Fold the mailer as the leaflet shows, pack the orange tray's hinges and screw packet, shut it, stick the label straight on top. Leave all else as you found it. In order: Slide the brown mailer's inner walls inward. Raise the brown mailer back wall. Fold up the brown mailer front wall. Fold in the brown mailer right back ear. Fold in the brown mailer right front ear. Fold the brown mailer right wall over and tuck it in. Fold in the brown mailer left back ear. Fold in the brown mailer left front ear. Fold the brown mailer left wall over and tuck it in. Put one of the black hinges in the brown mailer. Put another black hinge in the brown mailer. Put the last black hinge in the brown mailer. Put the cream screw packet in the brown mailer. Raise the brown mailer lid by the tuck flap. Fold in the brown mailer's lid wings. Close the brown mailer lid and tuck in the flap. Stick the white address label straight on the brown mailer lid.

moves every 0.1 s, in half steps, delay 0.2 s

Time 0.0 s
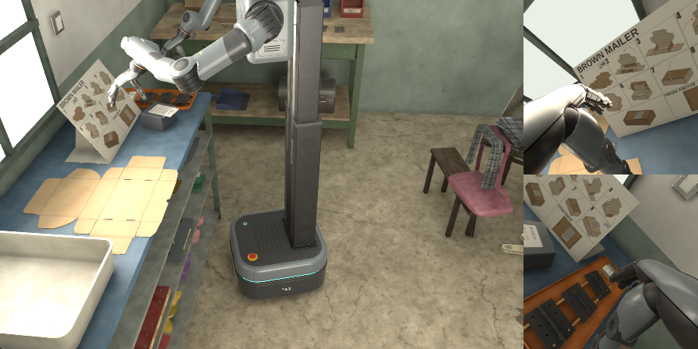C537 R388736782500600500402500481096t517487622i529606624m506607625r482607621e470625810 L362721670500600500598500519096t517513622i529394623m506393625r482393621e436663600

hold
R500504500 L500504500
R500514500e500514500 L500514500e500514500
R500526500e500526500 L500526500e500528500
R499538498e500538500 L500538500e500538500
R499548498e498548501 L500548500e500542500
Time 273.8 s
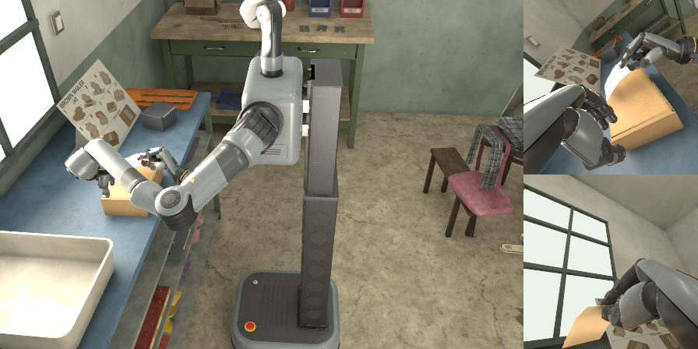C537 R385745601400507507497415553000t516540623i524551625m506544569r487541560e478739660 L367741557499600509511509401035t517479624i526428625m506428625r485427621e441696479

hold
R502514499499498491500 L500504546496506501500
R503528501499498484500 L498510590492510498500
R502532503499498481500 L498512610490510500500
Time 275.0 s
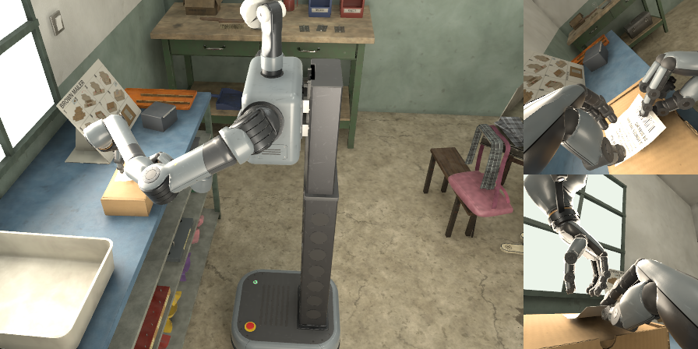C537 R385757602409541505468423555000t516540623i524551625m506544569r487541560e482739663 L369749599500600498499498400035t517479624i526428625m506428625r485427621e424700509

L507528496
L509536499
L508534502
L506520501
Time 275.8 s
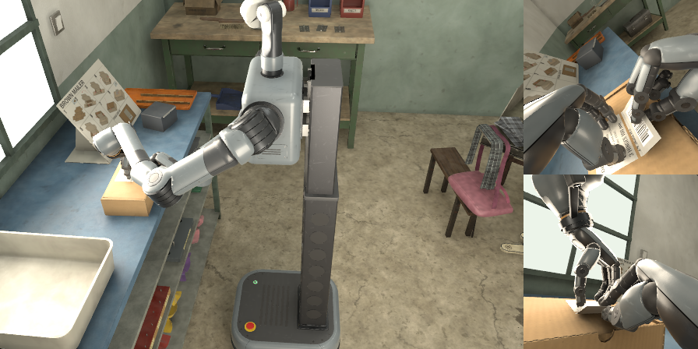C537 R386759601416554505457428555000t516540623i524551625m506544569r487541560e483739663 L372758601500600498499498400035t517479624i526428625m506428625r485427621e426704510

hold
hold
L501498502
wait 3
L500504500
L500508500
L500512500
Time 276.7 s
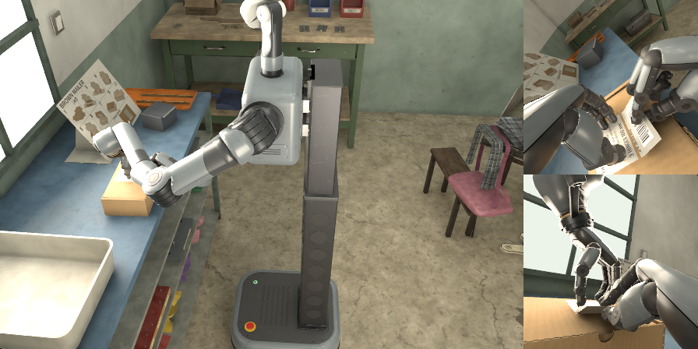C537 R386759601416554505458428555000t516540623i524551625m506544569r487541560e483739663 L372758601500600498499498400035t517479624i526428625m506428625r485427621e426704510

L502518499m500499500
Rt502503499r500500501 L501520497
L501522497
L501524497m500498501
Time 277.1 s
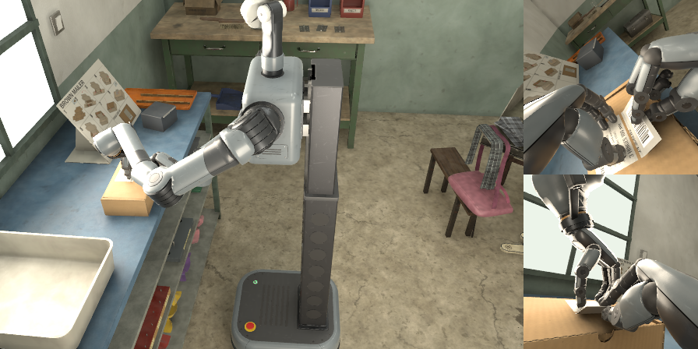C537 R386759601416553505458428555000t516540623i524551625m506544569r487541560e483739663 L372759602499600499499499400034t517479624i526428625m506429624r485427621e426704511

Rt502505499i500495498 L501526497t500499500
Rm500500499r500500499 Lm500497501
Rt502506498i500494497m500500498r500500498
Rt502507498r500501498
Rm500500498r500501498
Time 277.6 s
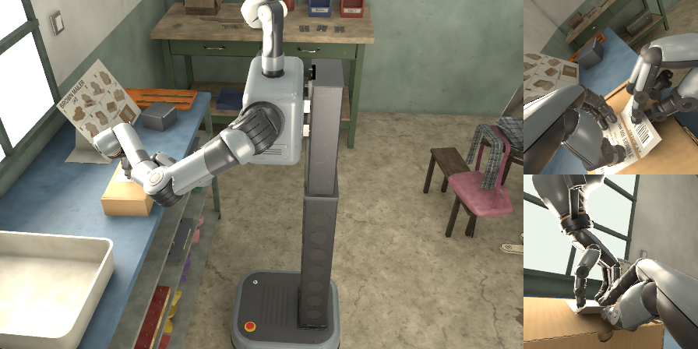C537 R386759601416553505458428555000t516540623i524551625m506544569r487541561e483739663 L372759602499600499499499400034t517480624i526428624m506429624r485427621e426704511

Lt500498500m500496501
R498500501t501503499i500497499
R497498502t500499500i500499500m500500501r500499501
R498496504i500501500
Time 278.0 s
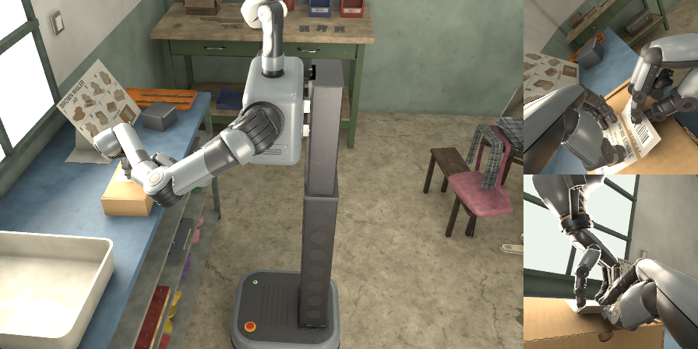C537 R386759601416553505458428555000t516541623i524551624m506544566r487542559e483739663 L372759602499600499499499400034t517479623i526428624m506429624r485427621e426704511

R496496505t500498500i500502500 Li500499501m500496502
Rt500498500i500503500
R499500503501500504500t500498499i500504500
R503500501500500507500t500494499i500507500m500500503r500500503 Lt500498500
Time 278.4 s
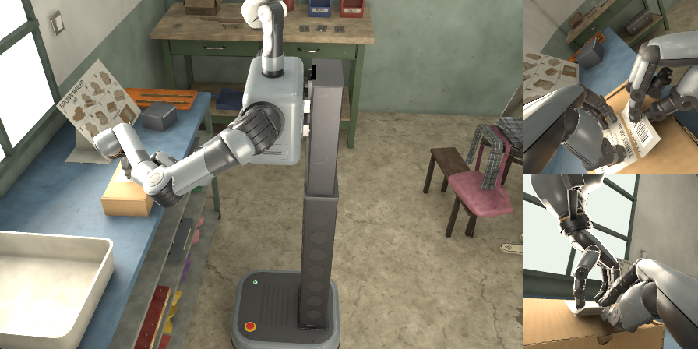C537 R386758602416553505458428555000t516537624i524553625m506544567r487541560e483739664 L372759602499600499499499400035t517479624i526428625m506428624r485427621e426704511

R504500499t501495499m500500505r500499505
R506498498501500504500t501495500m500500506r500499505
R508498497499498506500t501496500r500499504 Li500498500
R509500496499498506500m500500503 Lt500497500m500495502
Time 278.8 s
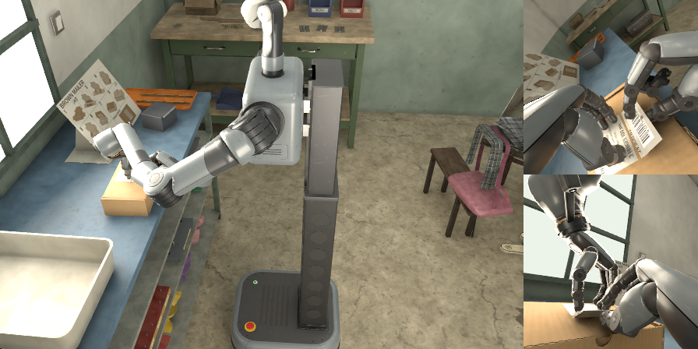C537 R386757602414550505461426555003t516532623i525559624m506544571r487540563e483739664 L372759602499600499499499400034t517479624i526428625m506428624r485427621e426704511

R509500496501500504500
R509498496501500504500t501498500
R512498497499498506500 Lm500494502
R515498497499498506500
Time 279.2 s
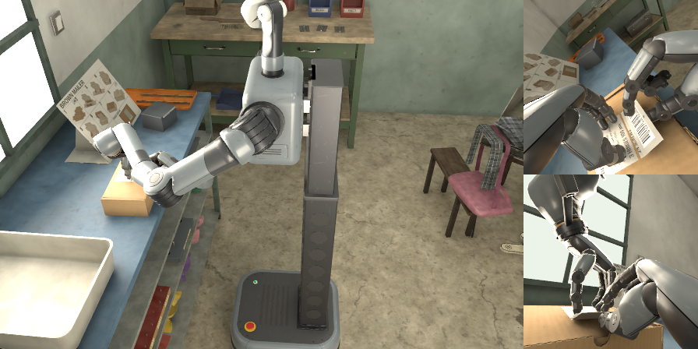C537 R387757602411546506464424555005t516530623i525560625m506544574r487540566e483739664 L372759602499600499499499400034t517479624i526428625m506428624r485427621e426704511

R517498496499500506500t501501500
R497502499500500500500 L498502501500500500500
R493504497t501503499 Lt499497500i500498501m500494502
Lt500499500i500499500
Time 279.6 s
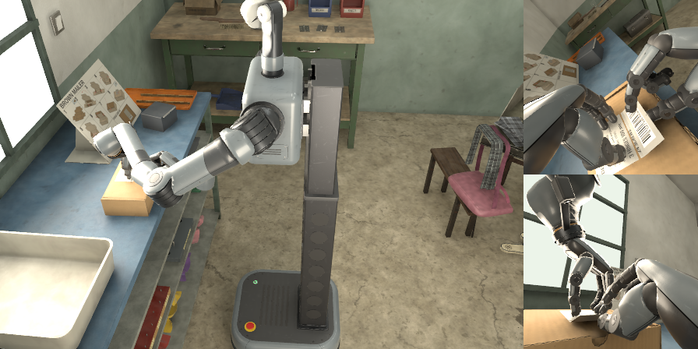C537 R388756603409542506468423555007t517528624i525560625m506544575r487540566e484739664 L372759602499600499499499400034t517479624i526428625m506428624r485427621e426704511

Lt500501500i500501500m500498501
R500500500 Lt500502500m500498501
Rt500500501
R501502497499500503500 Lm500499500
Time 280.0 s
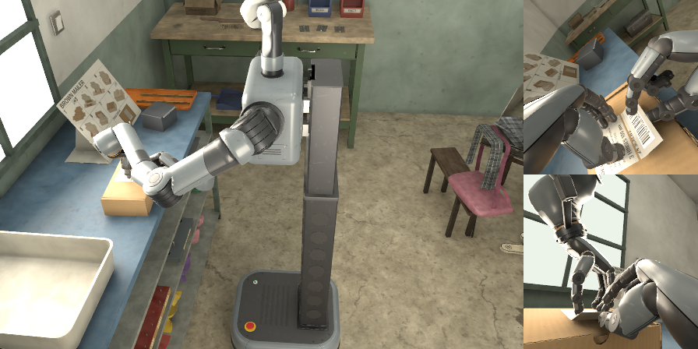C537 R387757602410543505467423555004t517531623i525560625m506544575r487540566e484740663 L372758602499600499499499400035t517478624i526427625m506425625r485427621e426704511

L500508500
L500512500m500499500
L499516498m500500501
Rt500499500 L499518498
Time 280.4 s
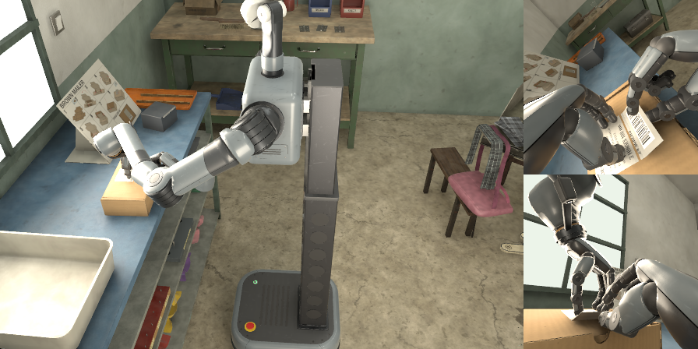C537 R388757602409542505468423555003t517532624i525560625m506544575r487540566e484740663 L372759602499600499499499400035t516479624i526428625m506426625r485427621e426704511

Rt500499500 L497502499500500500500
Lm500500501
hold
Rt500501500
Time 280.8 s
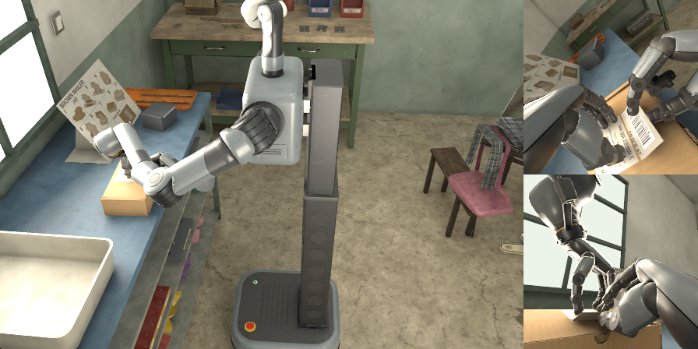C537 R387757602409542505468423555004t517532624i525560625m506544575r487540566e484740663 L372759602499600500499500400035t517479624i526428625m506427625r485427621e426704511

L502502499
Lm500501500
L500504500
L500508500m500501499
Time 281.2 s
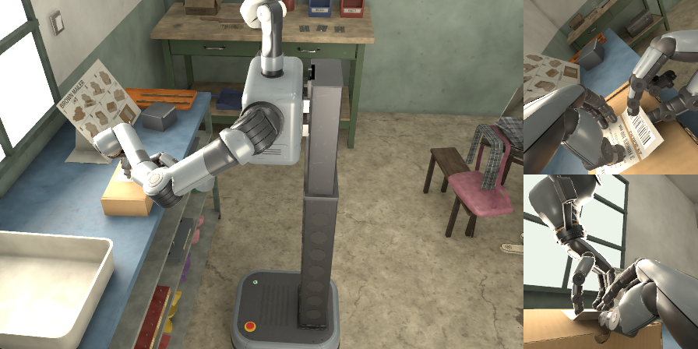C537 R387757602409542505468423555003t517532624i525560625m506544575r487540566e484740663 L372758602499600500499500400035t517479624i526428625m506427625r485427621e426704511

L499512498499500498500
L499516498
L498502501500500500500
hold
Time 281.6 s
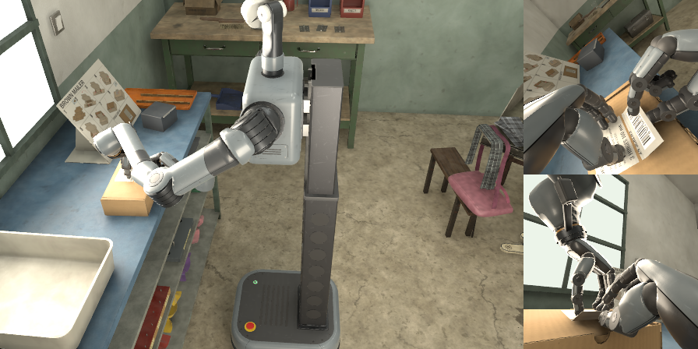C537 R388757602409542505468423555003t517533624i525560625m506544575r487540566e484740663 L372759602499600500499500400034t516479624i526427625m506428624r485427621e426704511

Lt501500500
hold
Li500500499
Li500501499
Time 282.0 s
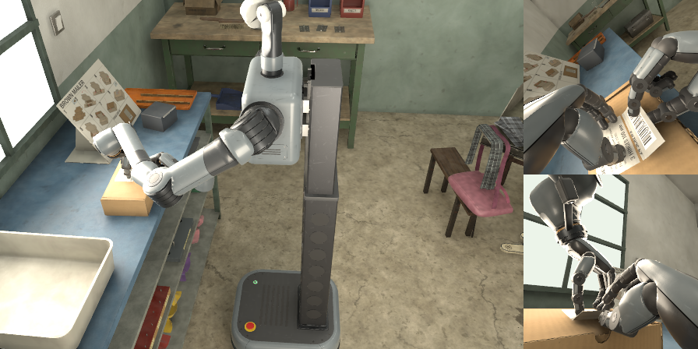C537 R387757602409542505468423555003t517533624i525560625m506544575r487540566e484740663 L372759602499600500499500400034t517479624i526427625m506428624r485427621e426704511

hold
L500504500
L499508498
L501512497
L501516497499500498500
L498502501500500500500t500501500
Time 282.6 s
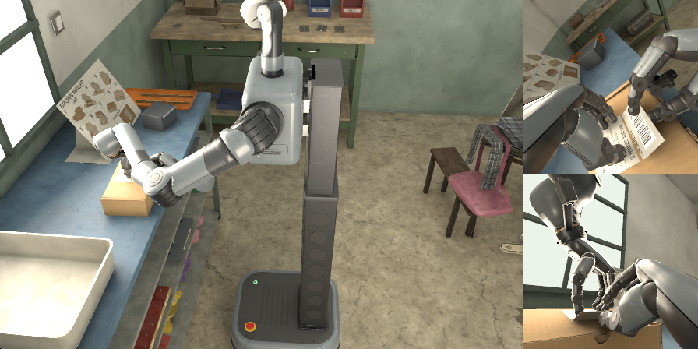C537 R387757602409542505468423555003t517533624i525560625m506544575r487540566e484740663 L372759602499600500499500400034t517478623i526428624m506428624r485427621e426704511

Li500499501
Lm500499501
hold
L499502498
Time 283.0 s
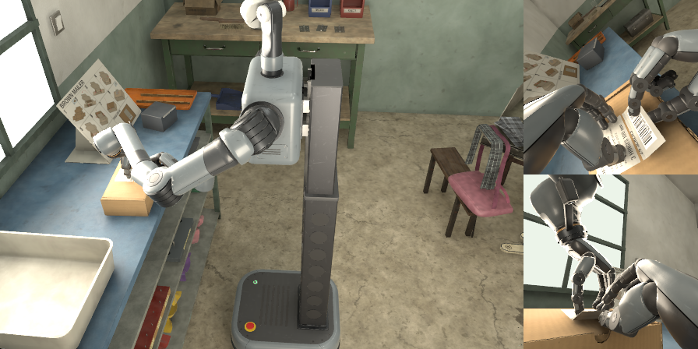C537 R387757602409542505467423555003t517533624i525560625m506544575r487540566e484740663 L371759602499600499499499400034t518479623i526428624m506428624r485427621e426704511

hold
hold
R507498503
R521492505
R528488505 L494492499499500498500
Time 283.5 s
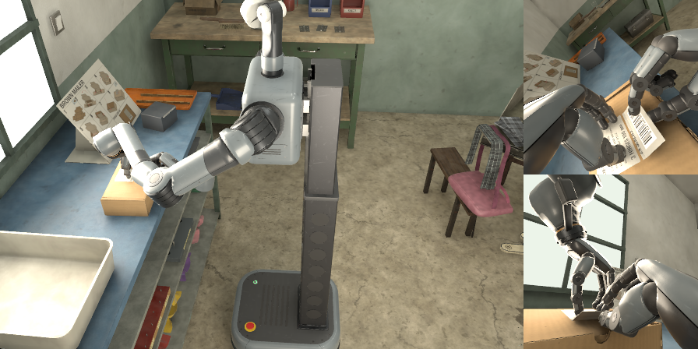C537 R387757602409542505468423555003t517533624i525560625m506544575r487540566e484740663 L371759602498600500499500400035t517479623i526428625m506428625r485427621e426705511

R529490507 L485476496496500498500
R525486522499500498500 L477478499
R520476547499500491500 L476498500499500498500
R511470570500500486500e524466568 L484516501
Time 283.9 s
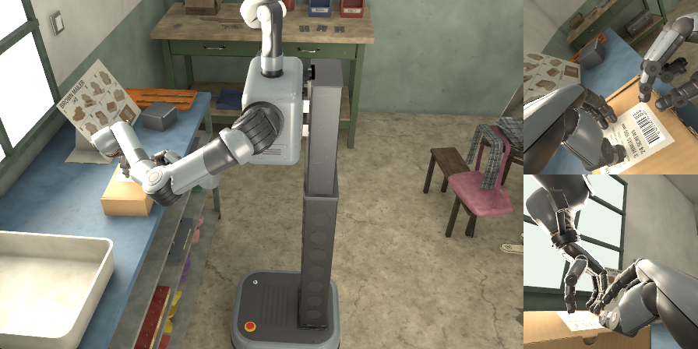C537 R393755603409542505467423555003t517533624i525560625m506544575r487540566e487739666 L370756602499600499499499400035t517479623i526427625m506427625r485427621e425703512

R506466583500498486500e521454577 L492528503
R497470589499498491500 L496524501
R487480591500500500500t500499500
R478488592500502507500 L507500496
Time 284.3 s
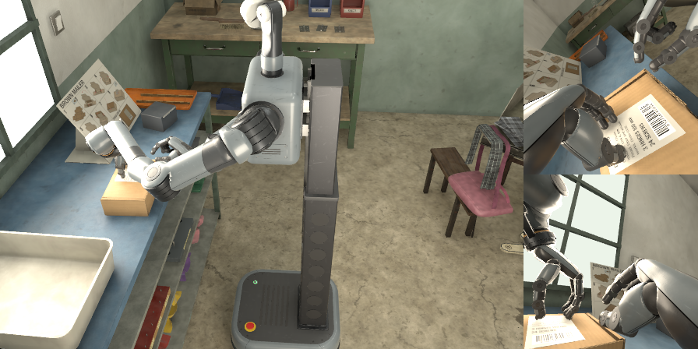C537 R396749617413550504460427555003t517533624i525560625m506544575r487540566e493732679 L366758602500600499499499400035t517479623i526428625m506428624r485427621e424703516

R476488593501500509500 L519482497
R479488594501500509500e512444550 L541474496
R482486592501502509500 L565478497
R488488568500502507500 L572494495
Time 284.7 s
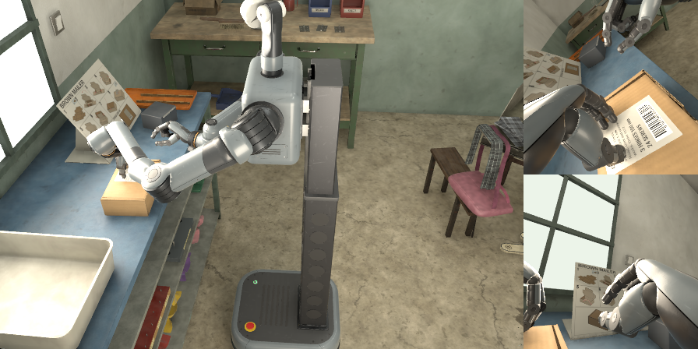C537 R392745638412547504462425555004t517532624i525560625m506544575r487540566e498721692 L368757602500600498499498400035t517479623i526427625m506427625r485427621e425703513

R496494529 L563504496
L542520498
L519534499
R497502499 L506530498
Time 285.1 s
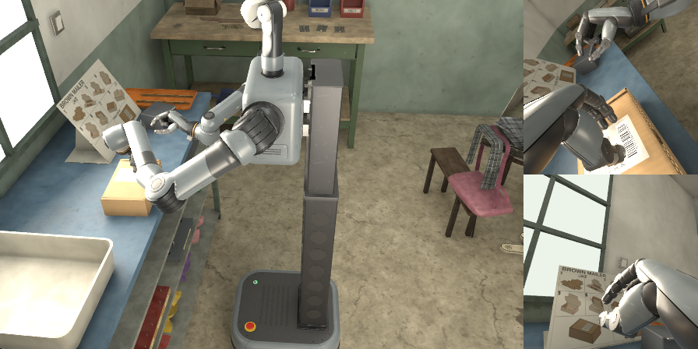C537 R389743652410543504466424555004t517532624i525560625m506544575r487540566e499713699 L382755601500600498499498400035t517479623i526427625m506427625r485427621e429705504

L503514501
Lm500499500
R500500500
hold
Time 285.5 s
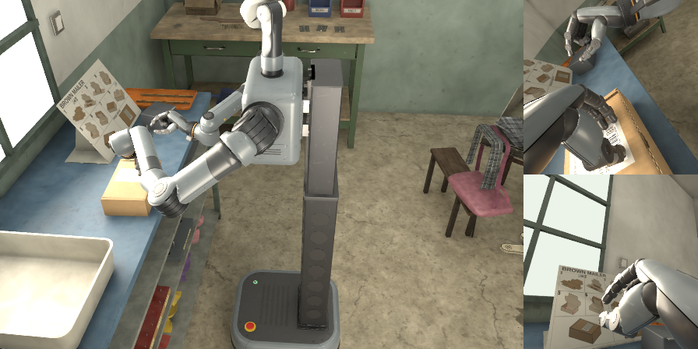C537 R389743652410543504466424555004t517532624i525560625m506544575r487540566e499713699 L385759601500600499499499400034t517479623i526428625m506428624r485427621e431708503

Li500499500
Ri500501500 Li500498500m500498501r500499500
R493496504t500494500i501507500 L500486493t499507500i501492500m500491501r499494500
R481492511t500488500i501512500 L500448486t499514500i501484500m500485501r499488500e492472484
R480490509t500484500i502516501 L496428469501496502500t500517500i502483500m500482500r499486500e498466465
Rt500482500i502518501 L495444443503490501500t500515500i501487500m500486499r499486500e513474445
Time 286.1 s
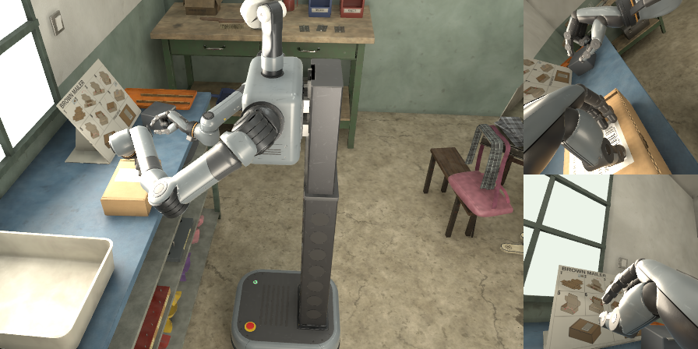C537 R388742652410543504466424555008t517529624i525564625m506544575r487540566e498713699 L385757600500600498499498400042t517482623i526423625m506423625r485424621e430705502

R502498499t500482500i502518500 L492464421504486499500t500508500m500493499
Rt500485500i502514500 L492474409504484499500t500504500m500498500
L491480405504484499500r500498500
L491482405504484499500
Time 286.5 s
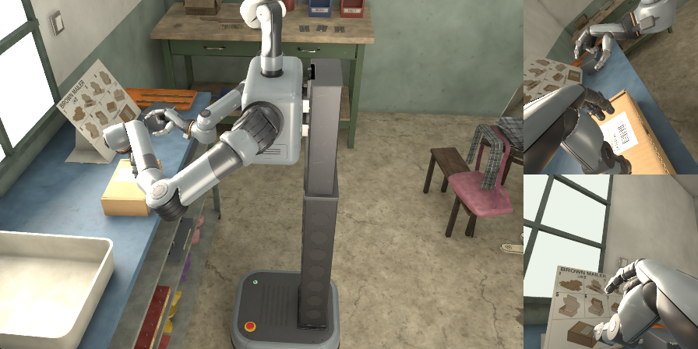C537 R386741654410543504466424555037t517510624i527583626m506544575r487540566e498712699 L384746589499600500505500400074t516498624i528408625m506407624r483409621e433701492

L492480406506484501500
Rt500499500 L492480406506484501500
L491482405504484499500
L489482406504484499500
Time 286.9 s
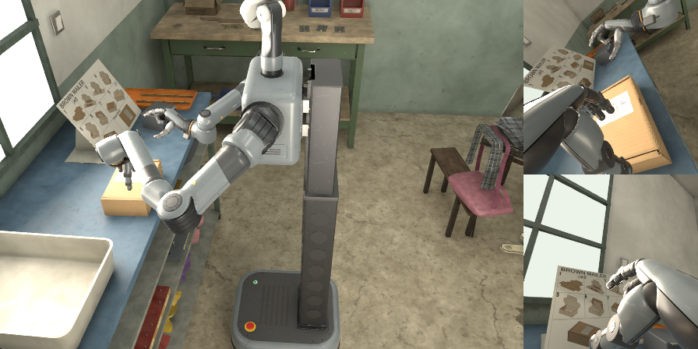C537 R386741653410543504466424555050t517501624i528591625m506544575r487540566e498712699 L381741566498600505520506402075t516500623i528408625m506407625r483407621e447696473

L493486432504488499500
L497494471
hold
hold
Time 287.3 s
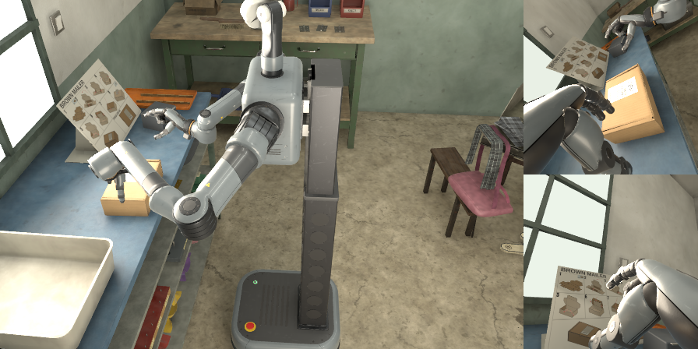C537 R386741653410543504466424555051t517501624i528591625m506544575r487540566e498712699 L380737550497600509529509405075t516500623i528408625m506407625r483407621e455691466

hold
hold
hold
R502498499
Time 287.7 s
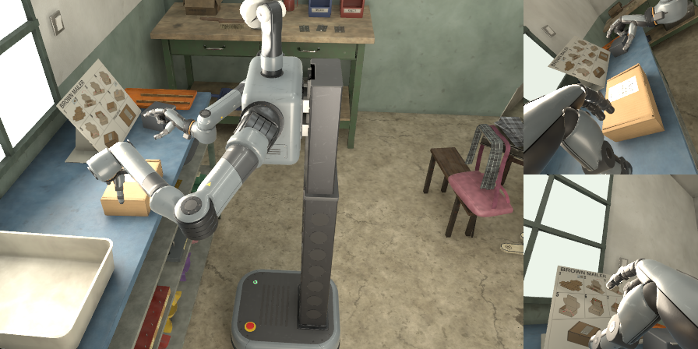C537 R386741653410543504466424555051t517500624i528591625m506544575r487540566e498712699 L380737549497600509529509405075t516500623i528408625m506407625r483407621e455691466

hold
hold
hold
hold
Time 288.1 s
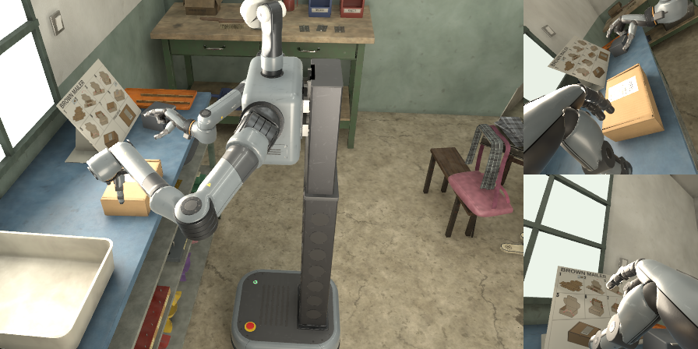C537 R386741653410543504466424555051t517501624i528591625m506544575r487540566e498712699 L380737549498600509529509405075t516500623i528408625m506407625r483407621e455691466

hold
hold
hold
hold
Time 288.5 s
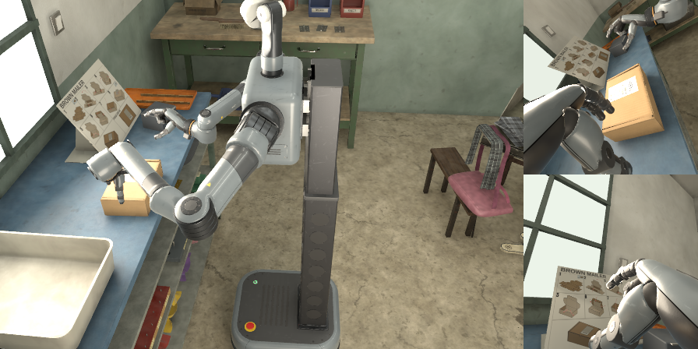C537 R386741653410543504466424555051t517500624i528591625m506544575r487540566e498712699 L380737549497600509529509405075t516500623i528408625m506407625r483407621e455691466

hold
hold
hold
hold
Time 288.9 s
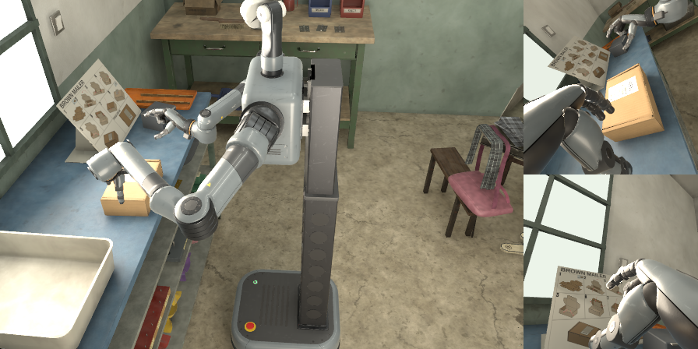C537 R386741653410543504466424555051t517501624i528591625m506544575r487540566e498712699 L380737549497600509529509405075t516500623i528408625m506407625r483407621e455691466

done
